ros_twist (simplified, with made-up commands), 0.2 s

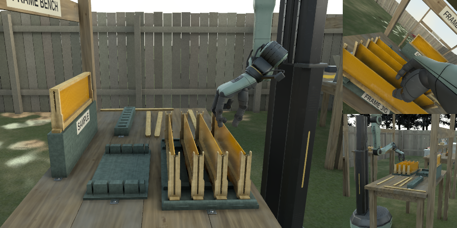R 382 295 164, 8 -5 -100, 97 -21 9, 24, tips 19 32 150, 30 84 153, 7 66 143, -14 48 79. Base. Camera 851 1151 440, -29 -92 -26, -95 30 0

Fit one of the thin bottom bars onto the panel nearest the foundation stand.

twist: {linear: {x: 0.000, y: 0.000, z: 0.000}, angular: {x: 0.00, y: 0.00, z: 0.00}}
gripper: {position: 0.071}
thumb: {thumb_x: 0.003, thumb_y: -0.142, thumb_z: -0.017}
index: {index_x: -0.022, index_y: 0.130, index_z: -0.026}
middle: {middle_x: 0.008, middle_y: -0.030, middle_z: -0.192}
ring: {ring_x: 0.000, ring_y: 0.000, ring_z: 0.000}
cmd_vel: {linear: {x: 0.000, y: 0.000}, angular: {z: 0.00}}
